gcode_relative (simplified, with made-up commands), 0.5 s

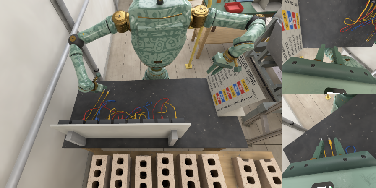R 319 -424 117, -48 22 -85, 40 92 1, 32. L 373 293 313, -1 -34 -94, -5 -94 34, 26. Base. Camera 893 -74 969, -51 -6 -86, 0 100 -7

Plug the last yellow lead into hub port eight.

T1 G91 G1 X-11.9 Y1.3 Z-35.5 A3.3 B7.4 C1.5 S32.3
